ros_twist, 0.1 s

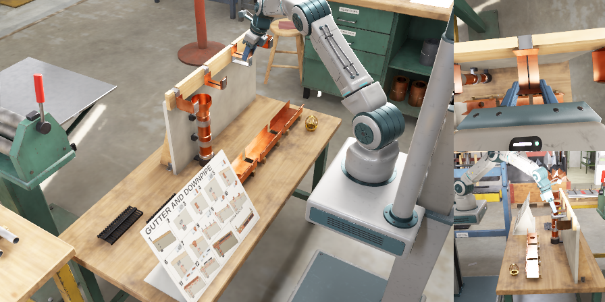R 682 -346 368, 36 -1 -93, -1 -100 1, 43. Base. Camera -133 1072 1211, 43 -64 -64, -85 -53 -4

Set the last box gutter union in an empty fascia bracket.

twist: {linear: {x: 0.000, y: 0.001, z: -0.027}, angular: {x: 0.00, y: 0.00, z: 0.00}}
gripper: {position: 0.033}
cmd_vel: {linear: {x: 0.000, y: 0.000}, angular: {z: 0.00}}
